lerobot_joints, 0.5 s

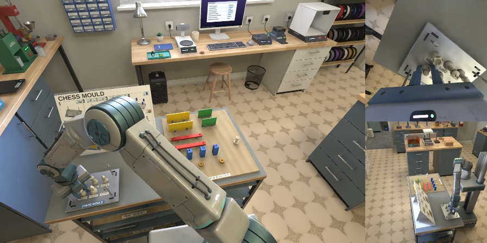R joints -44 54 22 86 -25 44 32, 371 495 28, 0 0 -100, 69 -72 0, 24. Torso joints 593. Base. Camera 4 138 747, 70 -10 -71, -15 -99 0
{"j1.pos": -43.8, "j2.pos": 54.2, "j3.pos": 21.6, "j4.pos": 86.2, "j5.pos": -25.3, "j6.pos": 44.4, "j7.pos": 31.8, "grip.pos": 21, "t1.pos": 593.2, "forward.pos": 0.0, "left.pos": 0.0, "turn_left.pos": 0.0}

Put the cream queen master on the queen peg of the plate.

{"j1.pos": -43.8, "j2.pos": 54.0, "j3.pos": 21.7, "j4.pos": 86.4, "j5.pos": -25.3, "j6.pos": 44.4, "j7.pos": 31.8, "grip.pos": 35, "t1.pos": 593.2, "forward.pos": -0.1, "left.pos": 0.0, "turn_left.pos": 0.0}
